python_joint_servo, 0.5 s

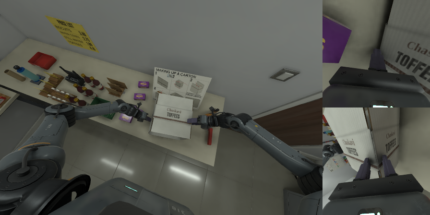R joints 69 46 -103 90 -35 24 -55, 446 -111 181, -12 71 -69, 11 -68 -72, 37. L joints 36 49 -82 84 -32 4 -63, 395 189 26, 9 -58 -81, 14 -80 59, 0. Torso joints 612. Base. Camera 213 19 899, 34 12 -93, 34 -94 0
right.servo_j([1.196, 0.795, -1.803, 1.573, -0.619, 0.421, -0.954])
right.gripper.move(0.037)
left.servo_j([0.636, 0.858, -1.439, 1.458, -0.551, 0.070, -1.095])
left.gripper.move(0.000)
torso.move(0.612)
base.move(0.000, 0.000, 0.000)

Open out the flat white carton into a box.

right.servo_j([1.206, 0.680, -1.813, 1.621, -0.629, 0.247, -0.850])
right.gripper.move(0.024)
left.servo_j([0.529, 0.874, -1.374, 1.332, -0.399, 0.513, -1.176])
torso.move(0.613)
